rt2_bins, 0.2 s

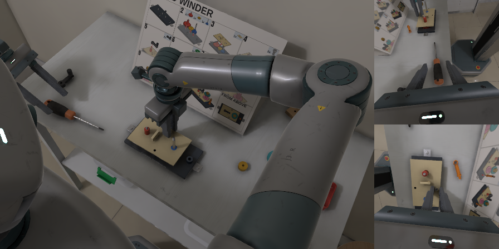R 469 85 51, 0 0 -100, 100 -8 0, 17. L 357 413 60, 10 -69 -72, -99 -15 0, 62. Base. Camera 79 -203 850, 46 27 -85, 55 -84 3

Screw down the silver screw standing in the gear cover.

0 129 128 126 128 128 128 255 128 128 128 128 128 128 131 128 128 128
